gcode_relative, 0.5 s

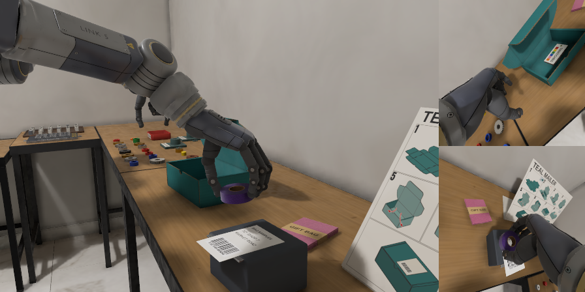R 494 -379 906, 8 -1 -100, 90 -43 7, 46, tips 15 18 124, 21 79 125, 4 79 125, -12 73 122, -28 75 109. L 473 249 942, 3 -1 -100, -97 24 -3, 42, tips 15 -8 124, 15 -85 125, 6 -43 74, -10 -40 66, -21 -39 60. Base. Camera 271 -930 1095, 33 92 -20, 94 -34 -3

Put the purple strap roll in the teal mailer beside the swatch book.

T1 G91 G1 X-7.6 Y131.9 Z27.7 A-1.0 B-2.4 C9.1 S31.3
T2 G91 G1 X22.5 Y36.0 Z8.2 A0.1 B1.6 C-7.3 S41.7
